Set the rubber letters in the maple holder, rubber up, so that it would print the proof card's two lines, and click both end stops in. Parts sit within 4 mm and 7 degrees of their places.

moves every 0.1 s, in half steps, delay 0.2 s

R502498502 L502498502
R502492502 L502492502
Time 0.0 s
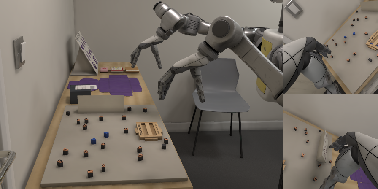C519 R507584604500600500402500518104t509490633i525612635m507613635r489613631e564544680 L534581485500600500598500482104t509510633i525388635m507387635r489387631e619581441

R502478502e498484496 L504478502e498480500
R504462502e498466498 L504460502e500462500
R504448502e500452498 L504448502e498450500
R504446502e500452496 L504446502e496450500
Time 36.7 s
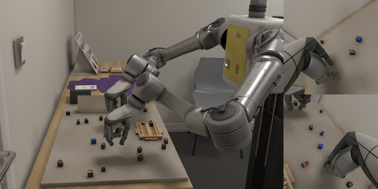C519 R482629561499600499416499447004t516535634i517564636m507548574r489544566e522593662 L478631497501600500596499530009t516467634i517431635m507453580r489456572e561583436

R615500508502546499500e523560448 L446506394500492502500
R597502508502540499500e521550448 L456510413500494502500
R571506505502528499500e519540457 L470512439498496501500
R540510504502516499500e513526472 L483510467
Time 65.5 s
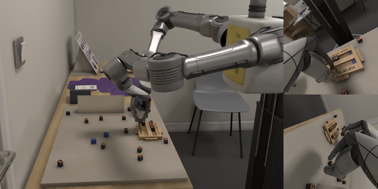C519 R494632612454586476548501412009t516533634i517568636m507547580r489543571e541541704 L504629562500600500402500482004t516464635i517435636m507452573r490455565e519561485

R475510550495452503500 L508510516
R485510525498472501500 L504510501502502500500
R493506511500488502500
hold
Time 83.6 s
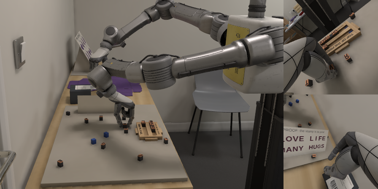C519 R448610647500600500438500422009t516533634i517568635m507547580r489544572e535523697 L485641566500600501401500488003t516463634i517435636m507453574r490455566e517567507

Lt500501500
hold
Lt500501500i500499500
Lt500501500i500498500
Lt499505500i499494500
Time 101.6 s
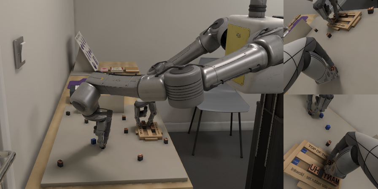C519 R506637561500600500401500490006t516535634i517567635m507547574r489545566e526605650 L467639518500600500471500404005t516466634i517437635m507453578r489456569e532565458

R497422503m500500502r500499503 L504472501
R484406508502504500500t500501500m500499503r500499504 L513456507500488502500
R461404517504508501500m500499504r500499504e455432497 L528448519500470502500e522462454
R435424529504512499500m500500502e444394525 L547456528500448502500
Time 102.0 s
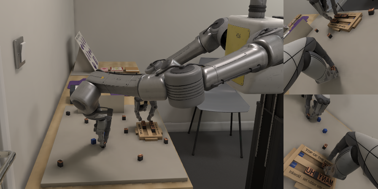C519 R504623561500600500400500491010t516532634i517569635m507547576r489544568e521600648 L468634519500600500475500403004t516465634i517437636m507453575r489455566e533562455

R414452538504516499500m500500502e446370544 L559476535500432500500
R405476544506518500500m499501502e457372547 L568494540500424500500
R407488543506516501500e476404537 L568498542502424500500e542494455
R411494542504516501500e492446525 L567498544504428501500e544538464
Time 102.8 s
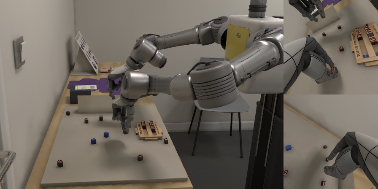C519 R469612577502600507401501513009t516533634i517569635m506547580r489543571e509567658 L493629534501600499565498424004t516465634i517437636m507453575r489455566e550565438

R386500552506520500500e490484483 L580498553500406502500
R384500552506520501500e488486474 L580498553500408502500
R384502552506520501500e486486466 L571500546498418501500
R384506552506520501500e483496451 L553504536498438501500
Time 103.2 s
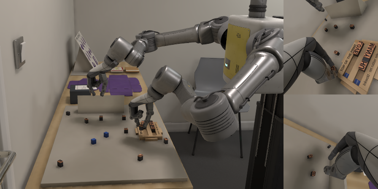C519 R445612587505599511404501527009t516533634i517569635m506547580r489543571e507563655 L508628544501600501598500479004t516465634i517437636m507453575r489455566e548589451

R391520549506520501500e486510441 L534508521496462501500
R403546542506518501500 L518512509496482499500
R426568531506512501500 L508512502
R456584518503506503500
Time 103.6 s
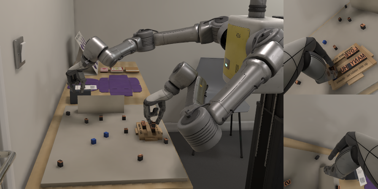C519 R424615596508599514408502539009t516533634i517569635m506547580r489543571e504564644 L515629549499600501600501510004t516465634i517437636m507453575r489455566e545601466

R482582508503502503500
R497564503
R504538499501500502500
hold
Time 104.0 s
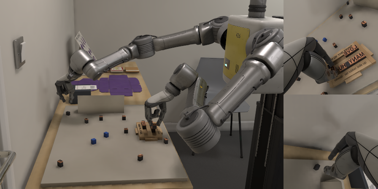C519 R415630600509598516410501543009t516533634i517569635m506547580r489543571e505571636 L516631549500600500599500511004t516465634i517437636m507453575r489455566e545601466

R504504499
hold
hold
hold
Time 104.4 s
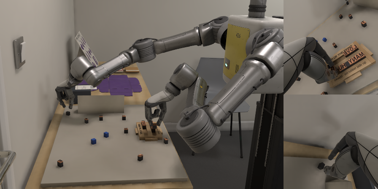C519 R415634600508598516410500543009t516533634i517569635m506547580r489543571e505572636 L516631549500600500599500511004t516465634i517437636m507453575r489455566e545601466

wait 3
R505506497500502500500t500498500i500502500 L498508500500496500500
R506514493500504500500 L498516500500494500500
R506524493 L500518502
R505526497 L499512504500498502500
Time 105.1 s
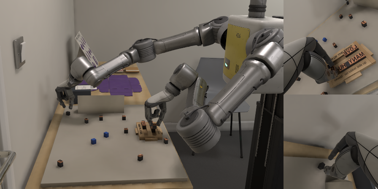C519 R416635599508598516411500545011t515531634i517570635m506547580r489543571e505573635 L515633549501600500599499513004t516465634i517437636m507453575r489455566e546602467

R504520499 L499512504
L501512502
L504510501
L501508502t502495499m500500499r500500499
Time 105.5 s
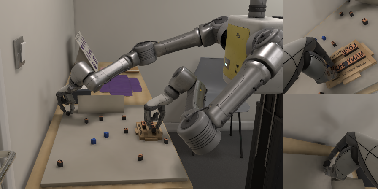C519 R416640599508598516411500545012t515531634i517571635m506547580r489543571e506575633 L515635549500600499599500514004t516465634i517437636m507453575r489455566e547603467

L501504502t502495499
L502502500t502495499
Lt502495499
Lt502495499
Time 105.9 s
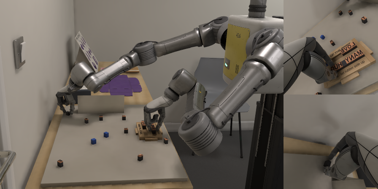C519 R416640599508598516411500545012t515531634i517571635m506547580r489543571e506575633 L515637550500600499599500514004t516465634i517437636m507453574r489455566e547604467

Lt502495499
Lt502495499
Rt500501500i499500500 Lt502496499i500503499
Rt501504500i500496500 Lt501499500i500501500
Lt500501500i500499500
Rt500504500i500496500
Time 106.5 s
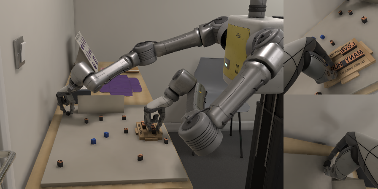C519 R416640599508598516411500545010t516532634i517570635m506547580r489543571e506575633 L515637550500600499599500514005t516465634i517436636m507453574r489455566e547604467

Rt500503500i500496500 L502500500t500501500i500499500
Rt500503500i500496500 Lt500501500i500499500
Rt500499500i500499500 Lt500503500i500496500
Rt500503499i500496499m500500499r500500499 Lt499503500i499495500
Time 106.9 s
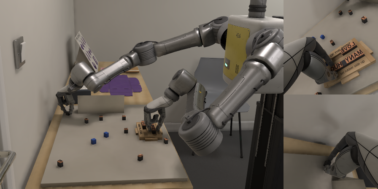C519 R416640599508598516411500545005t516536634i517566636m506547580r489543571e506575633 L515637550500600499599500514007t516467635i517436636m507453574r489455566e547604467

Rt500504499m500500497r500501497 Lt500502500i499495500
Rt501505499m500500496r500500497 Lt500499500i499496500
R502496500r500500497 L502496500i499496500
R502490500m500500497r500501498 L502486500
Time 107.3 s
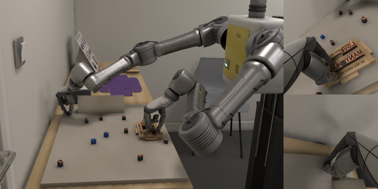C519 R416640599508598516411500545004t516536634i517565636m506547578r489544569e506575633 L515637550500600499599500514011t515470635i517432636m507453574r489455566e547604467

R502482500t500504499r500501498e497488497 L502472499500502500500i500499500m500500501r500500501
R504468501e495480505 L500466492500512500500t500499500i500501500m500500502r500501503
R504454501 L496470483500524500500i500502500m500500502r500501504
R507444498 L490482465500548500500m500500502r500501504
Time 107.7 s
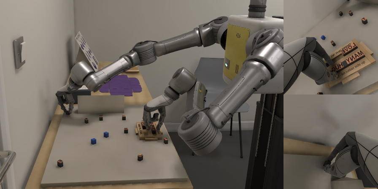C519 R416636599508598516411500545004t516536634i517565636m507547574r489545566e505573635 L515633549500600499599500511011t515468635i516429636m507453575r490456567e546602466

R511436497500498500500 L488492448502570500500m500500502e540410372
R523432491500496500500 L487498435502584499500m500500502
R534432486500494500500 L486498431502590499500m500500502
R551438478500492500500 L484498432502592499500m500500502
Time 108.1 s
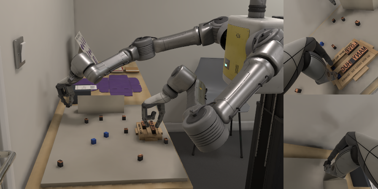C519 R418624598507598516410500544004t516536634i517565636m507547574r489544566e504568639 L512631540500600499594499467010t516468635i516431636m507453577r490457571e553586445

R560446474500490498500e503480530 L482498432502592500500m500500502r500500501
R564462473500488498500e502486525 L483496436502586499500
R564476473500488498500e503496519 L484496440502580499500
R562488474499490498500e504502516 L482496446502572499500
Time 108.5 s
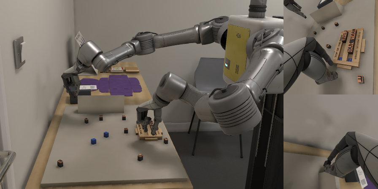C519 R429613592506598516407499537004t516536634i517565636m507547574r489544566e505564647 L509631526500600498556499417010t515468635i516431636m507453579r490457571e560560429

R555496477499490498500 L482496448502566500500
R553500478500490498500e501504504 L485496451500564500500e475454517
R560500474500490498500e503510505 L486496449498570500500e483508510
R568498467500488498500 L487496443500584498500e473530516
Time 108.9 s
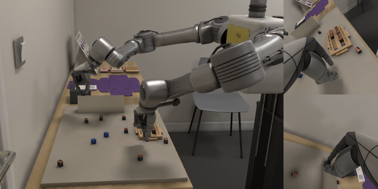C519 R440612587505599517405500530004t516536634i517565636m507547574r489544566e506564650 L506631515499600499511499401010t515468635i516431636m507453580r490457572e556540430

R574498467500488498500 L486498441501588496500
R576500467500488498500 L487504443501588496500
R576502467499486498500 L489510454499570498500
R575500465499486498500 L494512468499550498500
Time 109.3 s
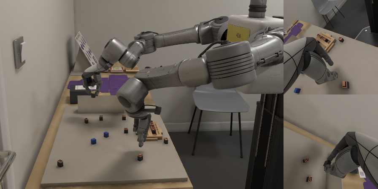C519 R454612581503598517402499522004t516536634i517565636m507547574r489544566e507567652 L503631503499600501454500411010t515468635i516431636m507453580r490457572e551546433

R577498465500486500500e496492493 L498510483497528497500
R577500465500486500500e488464489
R574498467500488498500e484448488
R574500467500488498500e484446482 L502498500
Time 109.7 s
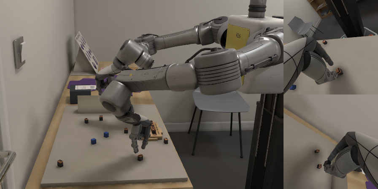C519 R469612574501599517401499512004t516536634i517565636m507547574r489544566e506565651 L501633498500600501434501425010t515468635i516431636m507453580r490457572e548549437

R577500465500486498500e484442473
R577498465500486498500e485442469
R574498467499486498500e487446462
R574500467499488498500e489458462
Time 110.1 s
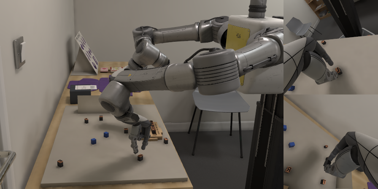C519 R483612567500598518400499503004t516536634i517565636m507547574r489544566e503554646 L501633498500600500434500425010t515468635i516431636m507453580r490457572e547549437

R572506468500488498500e490464456
R569514470500488498500e492482457
R558528475500490498500e496510460
R546542482500492498500e499532471
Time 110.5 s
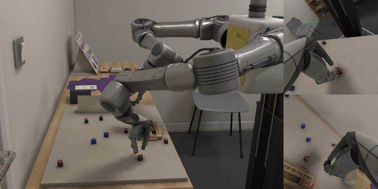C519 R497613561498598518400499494004t516536634i517565636m507547574r489544566e501546637 L501633498501600500434500425010t515468635i516431636m507453580r490457572e547549437

R530550489
R517556496498496500500
R508554500
R501546502
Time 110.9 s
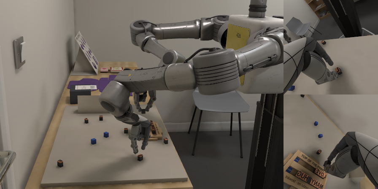C519 R506624557498598518401500489004t516536634i517565636m507547574r489544566e501554632 L501633498500600500434500425010t515468635i516431636m507453580r490457572e547549437

R502532500
R502520500
R502510500500500500500
hold
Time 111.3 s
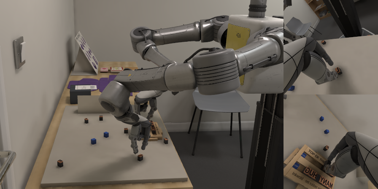C519 R506631557498598517401500489004t516536634i517565636m507547574r489544566e502560632 L501633498500600500434500425010t515468635i516431636m507453580r490457572e547549437

hold
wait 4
L501498504
hold
hold
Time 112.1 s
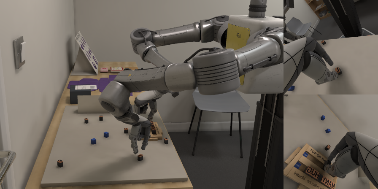C519 R506632557498598517401500489004t516536634i517565636m507547574r489544566e502560632 L501633498500600500434500425010t515468635i516431636m507453580r490457572e547549437

hold
R503506503500502500500e499498496 L507506498500498502500t500501500i500499500
R505514503 L511514497t500502500
R505516503t500504499i501496499m500500499 L509524496500498500500i500499500
